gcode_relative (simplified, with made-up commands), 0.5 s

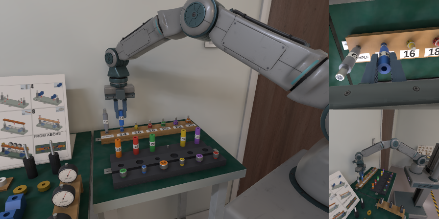R 705 181 93, -2 1 -100, -30 -95 0, 18. Base. Camera 12 471 392, 76 -55 -35, -59 -81 1

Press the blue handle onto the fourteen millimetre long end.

G91 G1 X-0.3 Y0.1 Z-12.9 A0.0 B0.0 C0.0 S0.9
